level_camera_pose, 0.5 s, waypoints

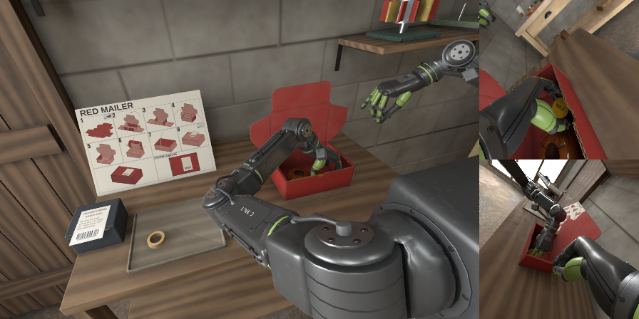R 393 336 644, -26 96 0, -96 -26 1, 0, tips 14 41 124, 21 51 126, 4 50 125, -12 51 122, -28 90 109. L 241 520 602, 0 100 0, -96 0 -27, 53, tips 15 -13 125, 24 -80 125, 6 -80 126, -10 -42 58, -22 -41 53. Base. Camera 1379, -4 57 82, 100 8 0
R598584411474596500404474501000t500500500i500500500m500500500r500500500l500500500 L560630401500600500404500473053t500500500i500500500m500500500r500500500l500500500 B500500500

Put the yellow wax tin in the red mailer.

Rt500503499i500496498m500499500 L560623401500600500404500473052i500499500r500500505l500501505
